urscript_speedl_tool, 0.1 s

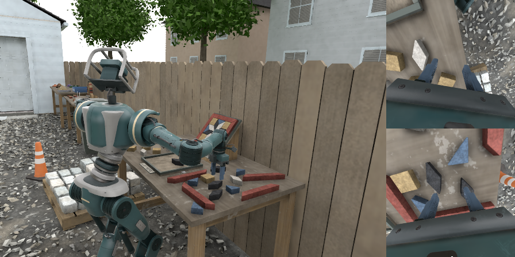R 142 527 1226, 0 100 1, 53 1 -85, 58. L -429 528 1749, 1 100 -1, -100 1 -5, 59. Base. Camera 623, 1 23 97, 100 -3 0

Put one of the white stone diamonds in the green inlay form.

speedl(in_tool([0.000, 0.000, 0.000, 0.00, 0.00, 0.00]), a=5) # right
rq_move(120) # right
speedl(in_tool([0.000, 0.000, 0.000, 0.00, 0.00, 0.00]), a=5) # left
rq_move(119) # left
set_base([0.060, 0.030, -0.35])
